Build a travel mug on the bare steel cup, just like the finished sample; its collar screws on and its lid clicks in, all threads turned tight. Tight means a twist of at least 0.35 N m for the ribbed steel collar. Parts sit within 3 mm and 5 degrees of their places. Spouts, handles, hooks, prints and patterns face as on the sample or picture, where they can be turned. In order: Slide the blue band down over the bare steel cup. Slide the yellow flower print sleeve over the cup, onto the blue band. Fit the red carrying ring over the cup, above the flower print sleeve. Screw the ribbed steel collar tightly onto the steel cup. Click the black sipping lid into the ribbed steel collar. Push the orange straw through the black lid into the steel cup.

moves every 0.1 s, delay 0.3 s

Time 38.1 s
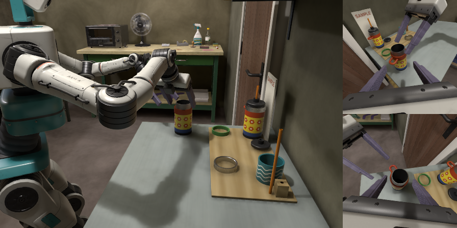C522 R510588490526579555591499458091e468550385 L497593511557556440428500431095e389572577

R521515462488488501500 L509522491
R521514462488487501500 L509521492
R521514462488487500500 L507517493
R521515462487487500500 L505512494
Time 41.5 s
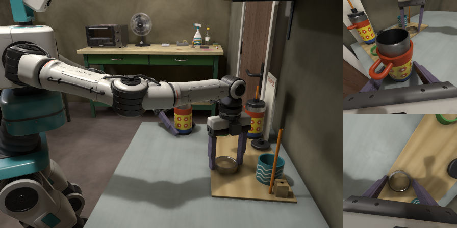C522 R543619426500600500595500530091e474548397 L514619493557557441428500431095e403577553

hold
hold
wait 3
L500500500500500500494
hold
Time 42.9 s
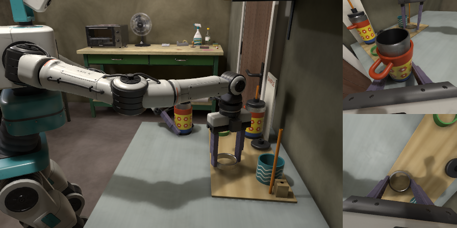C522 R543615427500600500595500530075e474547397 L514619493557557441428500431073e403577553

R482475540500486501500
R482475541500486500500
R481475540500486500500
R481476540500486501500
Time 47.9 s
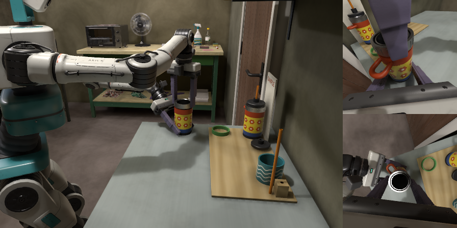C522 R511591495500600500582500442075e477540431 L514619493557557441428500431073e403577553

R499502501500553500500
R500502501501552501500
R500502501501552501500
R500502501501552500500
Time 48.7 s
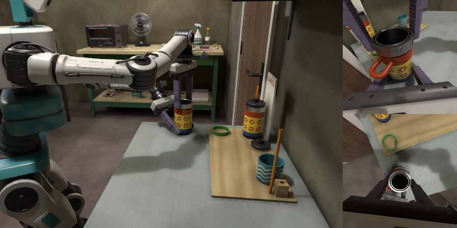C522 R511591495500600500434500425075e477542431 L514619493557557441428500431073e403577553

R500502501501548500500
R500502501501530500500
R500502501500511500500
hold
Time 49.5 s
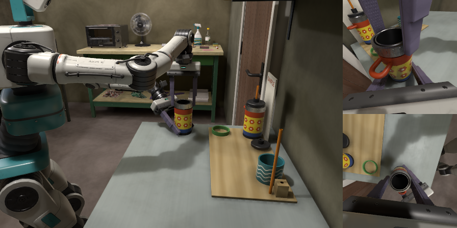C522 R511591495500600500401500512075e477542432 L514619493557557441428500431073e403576553

R500502501500500500500
hold
hold
R500499500500479500500
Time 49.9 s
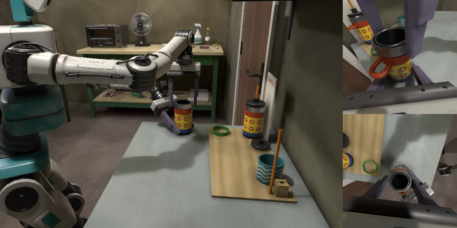C522 R511592495500600500401500512086e477542431 L514619493557557441428500431073e403576553

R500499500500458500500
R500500500500451500500
R501500500500450499500
R500500500500450499500
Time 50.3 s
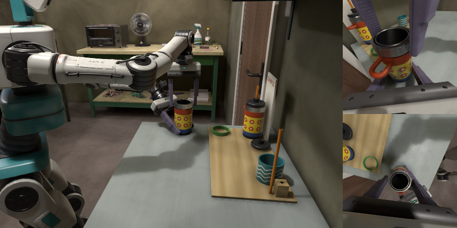C522 R511591496500600500401499490086e477542431 L514619493557557441428500431073e403576553

R500500500500450500500
R500500500500450500500
R500499500500451500500
R500499500500451500500
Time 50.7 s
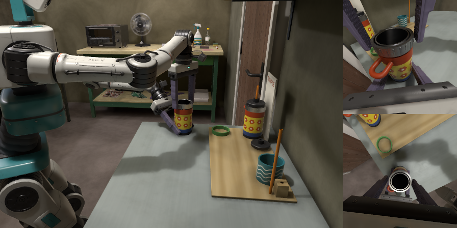C522 R511591496500600500428500431086e477540431 L514619493557557441428500431073e403576553

R500500500500450500500
R500500500500450500500
R500500500500451500500
R500500500500451500500
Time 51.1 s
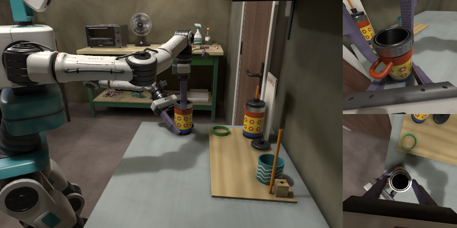C522 R511591496500600500496500400086e478539430 L514619493557557441428500431073e403576553

R500500500500450500500
R500500500500450500500
R500499500500451500500
R500499500500451500500
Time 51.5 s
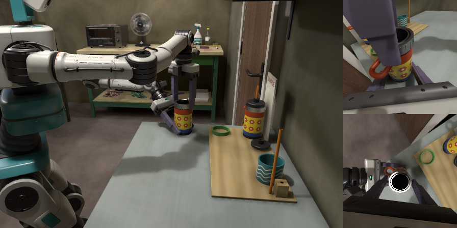C522 R511591496500600500566500424086e478537430 L514619493557557441428500431073e403576553

R500500500500450500500
R500500500500450500500
R500500500500450500500
R500500500500451500500
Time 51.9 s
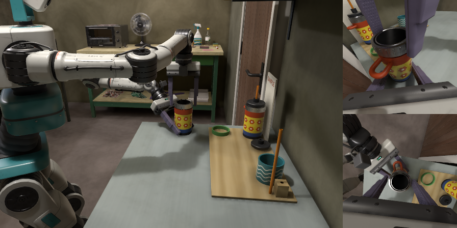C522 R511591496500600500600500500086e478536430 L514619493557557441428500431073e403576553

R500500500500454500500
R500500500500471500500
hold
hold
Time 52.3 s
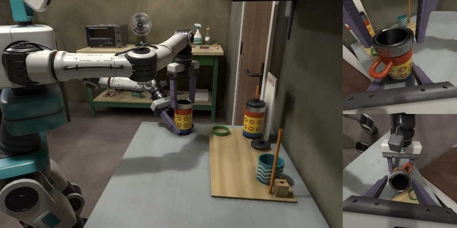C522 R511591495500600500573500568086e478535429 L514619493557557441428500431073e403576553

hold
R500500500500500500487
hold
hold
hold
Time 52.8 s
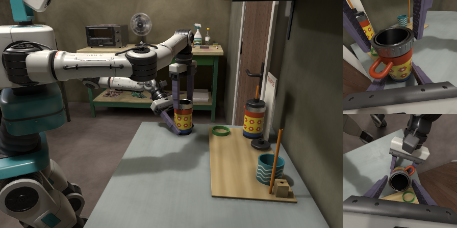C522 R511591495500600500561500580086e478535429 L514619493557557441428500431073e403576553

hold
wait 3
R500500500500521500500
R500500500500542500500
R500500500500549501500
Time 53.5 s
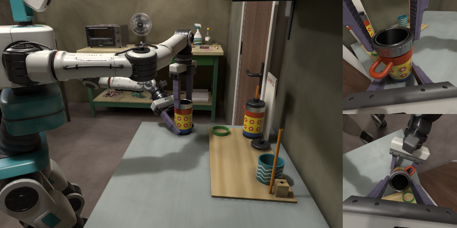C522 R511591495500600500560500580075e478535429 L514619493557557441428500431073e403576553

R500500500500550501500
R500500500500550500500
R500500500500550500500
R500500500500550500500
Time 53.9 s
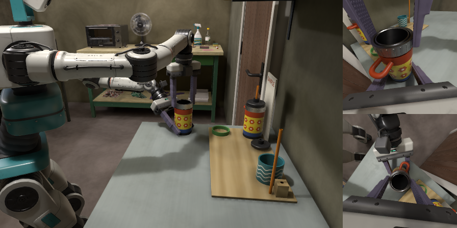C522 R511591495500600500595500532075e478536429 L514619493557557441428500431073e403576553

R500500500500550501500
R500500500500550501500
R499500500500550500500
R499500500500550500500e500505502
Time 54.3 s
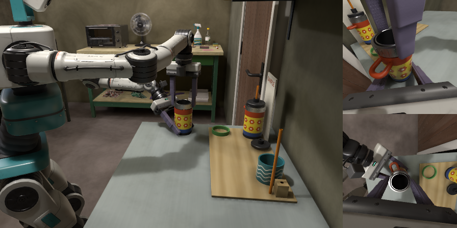C522 R512591495500600500594500466075e478536430 L514619493557557441428500431073e403576553

R499500500501550501500
R499500501501550501500
R499500501500550501500
R499500501500549500500
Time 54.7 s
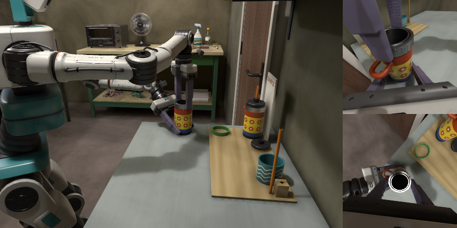C522 R512591495500600500536499407075e478538430 L514619493557557441428500431073e403577553

R500500501501549500500
R500500500501550500500
R500500501501550500500 L500500499500500501500
R500500501501550500500
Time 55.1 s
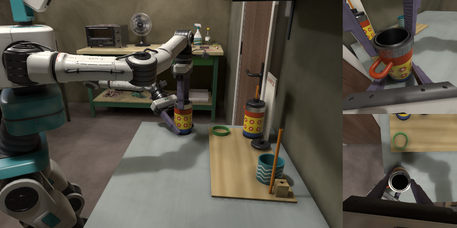C522 R511591495500600499471499404075e478539431 L514619493557557441428500431073e403577553

R500500501501550500500
R500500501501550500500
R500500501501546500500
R500500501500528500500
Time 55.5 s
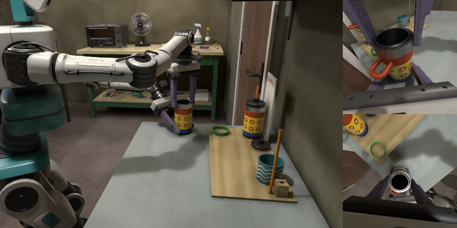C522 R511591495500600500408500460075e477540431 L514619493557558441428500431073e403576553

R500500501500510500500
hold
hold
R500500500501499500511
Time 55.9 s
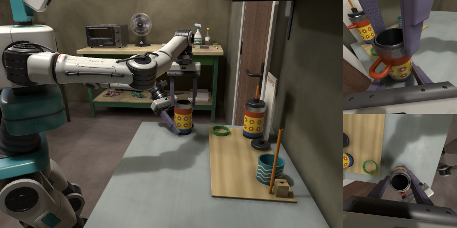C522 R511591495500600499401500512075e477541431 L514619493557557441428500431073e403576553

hold
hold
R500500500500500500500 L500500500
hold
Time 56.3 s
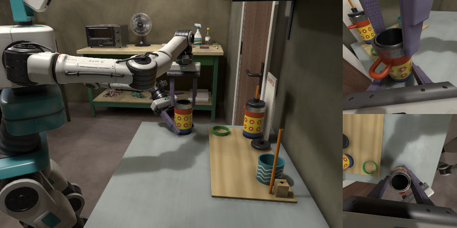C522 R511591495500600500401500513075e477541431 L514619493557558441428500430073e403576553

hold
R500500500500477500500
R500500500500455500500
R501500500500448499500
R501500500500447499500
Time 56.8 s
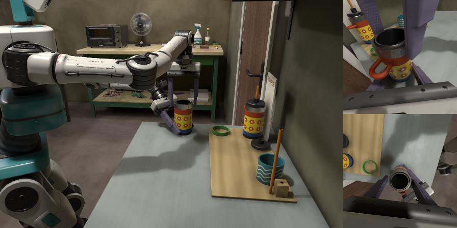C522 R511591496500600500400500508086e477541431 L514619493557558441428500431073e403576553

R500500500500446500500
R500500500500447500500
R500500499500447500500
R500500499500447500500
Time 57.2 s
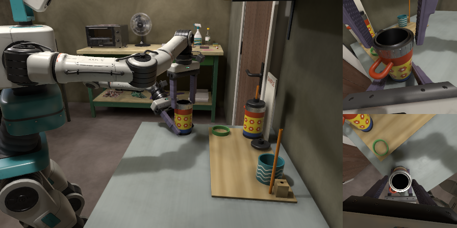C522 R511591496500600500425500434086e477540431 L514619493557558441428500431073e403576553

R500500500500447500500
R500500500500447500500
R500500500500447500500
R500500500501447500500
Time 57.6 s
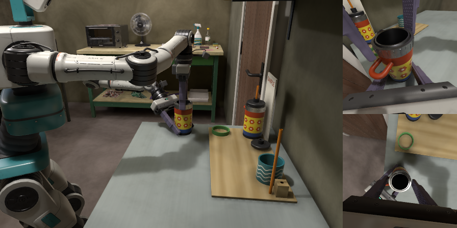C522 R511591495500600500496500400086e478538430 L514619493557558441428500431073e403576553

R500500500501447500500
R500500500500447500500
R500500501500446500500
R500500501500446500500
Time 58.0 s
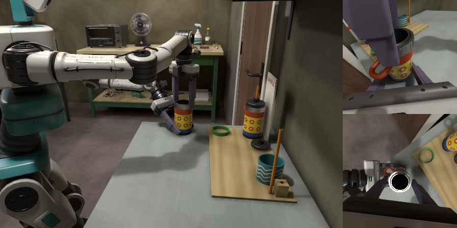C522 R511591495500600500570500428086e478537430 L514619493557558441428500431073e403576553

R500500500500447499500
R500500500500447500500
R500500499500447500500
R500500500500447500500
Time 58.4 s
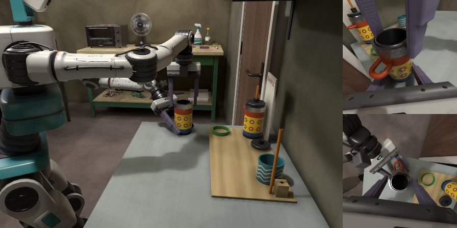C522 R511591496500600500600500502086e478536430 L514619493557558441428500431073e403576553

R500500500500447500500
R500500500500447500500
R500500500500447500500
R500500500500447500500
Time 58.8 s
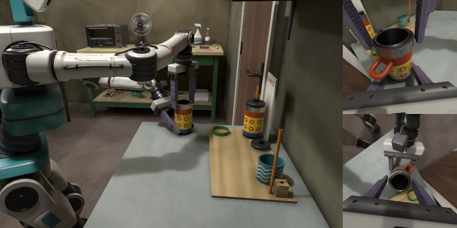C522 R511591495500600500567500574086e478535429 L514619493557558441428500431073e403576553

R500500500500447500500
R500500500500447500500
R500500500500447500500
R500500500500450500500
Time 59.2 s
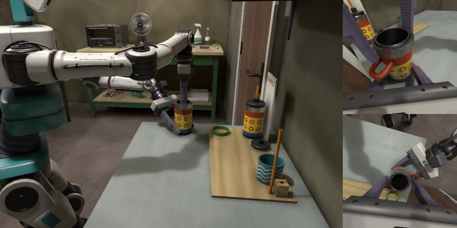C522 R511591495500600500493500600086e478535429 L514619493557558441428500431073e403576553

R500500500500469500500
hold
R500500500500499500500
hold
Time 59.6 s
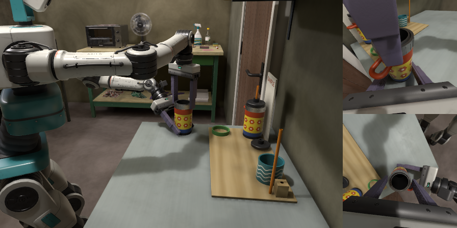C522 R511591495500600500427500568086e478534429 L514619493557558441428500431073e403576553

R500500500500500500487
hold
hold
hold
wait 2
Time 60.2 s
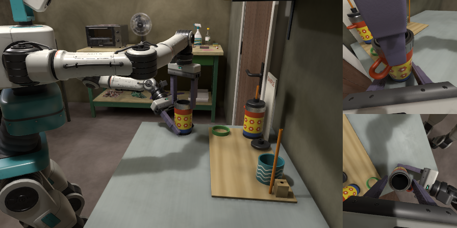C522 R511591495500600500424500565086e478534429 L514619493557558441428500431073e403576553

R500500500500522500497
R500500500500544500500
R500500500500551500500
R500500500500551500500
R500500500500551500500
